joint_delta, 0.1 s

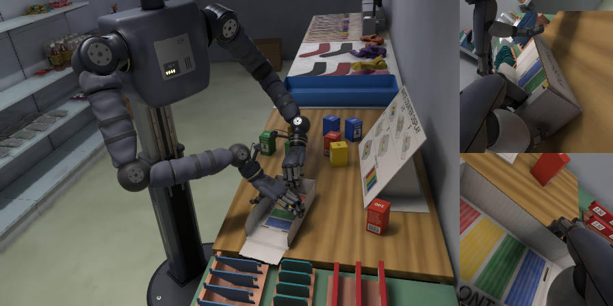R joints 26 10 -74 89 -3 -63 56, 423 76 48, 1 0 -100, 93 38 1, 96, tips 14 -36 106, 21 129 107, 4 131 108, -13 131 104, -30 124 85. L joints -15 44 -21 96 -84 36 87, 356 229 30, 25 -18 -95, -32 91 -26, 5, tips 15 -37 124, 22 -57 125, 4 -57 126, -13 -58 122, -21 -38 55. Torso joints 869. Base. Camera 1106 -624 825, -68 54 -49, 67 74 -12

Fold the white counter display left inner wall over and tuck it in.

R506498495490508511496500t500502502i500497502m500500500r500500500l499501499 L530524446526366473653495t503479492i499508497m501505498r502511495l500500501 B500500500
